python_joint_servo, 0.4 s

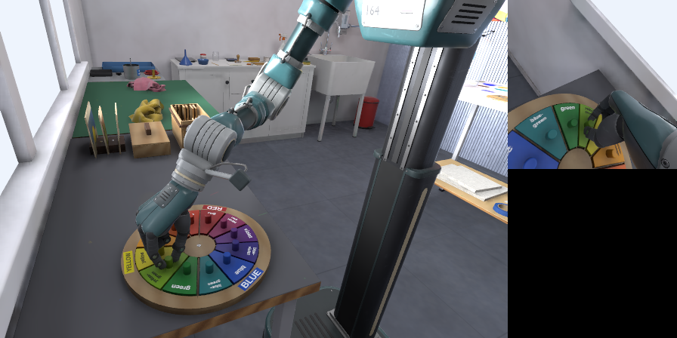R joints 22 14 -49 87 6 -58 32, 523 40 34, 1 1 -100, 95 32 1, 3, tips 15 34 124, 16 59 125, 6 45 63, -10 43 56, -22 42 51. Torso joints 843. Base. Camera 573 451 425, -40 -79 -46, -90 42 6
arm.servo_j([0.379, 0.242, -0.854, 1.518, 0.107, -1.019, 0.567])
arm.gripper.move(0.003)
arm.move_thumb(0.015, 0.034, 0.124)
arm.move_index(0.016, 0.059, 0.125)
arm.move_middle(0.006, 0.045, 0.063)
arm.move_ring(-0.010, 0.043, 0.056)
arm.move_little(-0.022, 0.042, 0.051)
torso.move(0.843)
base.move(0.000, 0.000, 0.000)

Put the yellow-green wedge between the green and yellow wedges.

arm.servo_j([0.380, 0.241, -0.854, 1.511, 0.106, -1.013, 0.566])
arm.gripper.move(0.008)
arm.move_thumb(0.015, 0.030, 0.124)
arm.move_index(0.016, 0.063, 0.125)
arm.move_middle(0.006, 0.045, 0.062)
arm.move_ring(-0.010, 0.042, 0.056)
arm.move_little(-0.021, 0.042, 0.050)
